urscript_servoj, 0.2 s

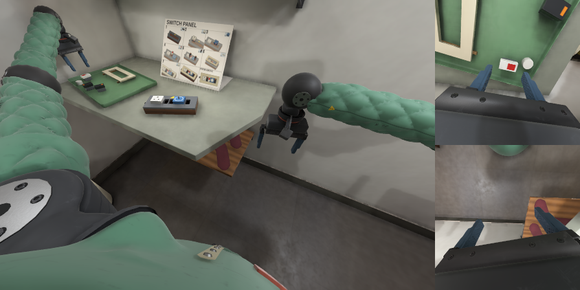R joints 85 34 -82 130 -89 97 -96, 530 -12 807, -2 -1 -100, -21 98 0, 110. L joints 83 69 -45 29 54 -105 36, 615 1115 880, 0 0 -100, -99 13 0, 64. Torso joints 441. Base. Camera 132 38 1198, 61 27 -74, 41 -91 0
servoj([1.4921, 0.5896, -1.4248, 2.2659, -1.5468, 1.6922, -1.6812]) # right
rq_move(0) # right
servoj([1.4427, 1.2057, -0.7798, 0.5085, 0.9483, -1.8293, 0.6370]) # left
rq_move(108) # left
set_torso([0.441])
set_base([0.000, 0.000, 0.0000])

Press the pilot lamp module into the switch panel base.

servoj([1.4433, 1.2052, -0.7798, 0.5085, 0.9484, -1.8287, 0.6359]) # left
